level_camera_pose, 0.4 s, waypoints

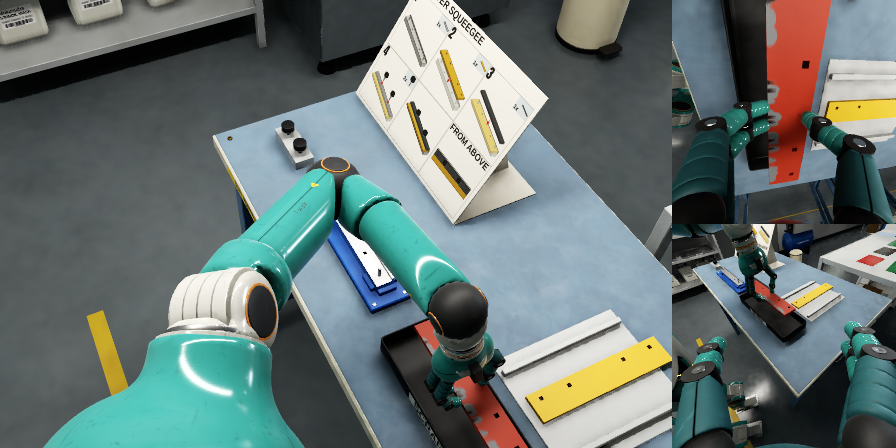R 188 877 197, 22 45 87, 97 -2 -23, 126, tips 0 -75 146, 12 74 147, -12 74 147. L 200 1020 524, 19 98 6, 89 -19 41, 34, tips 0 28 146, 12 -23 146, -12 -23 146. Base. Camera 1120, 0 77 63, 100 -1 0
R547719299522545587597498477126t500500500i500500500m500500500 L550755381519598506589481541034t500500500i500500500m500500500 B500500500

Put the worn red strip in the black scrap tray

L550756380519598505588481542019t500461480i500528489m500527489
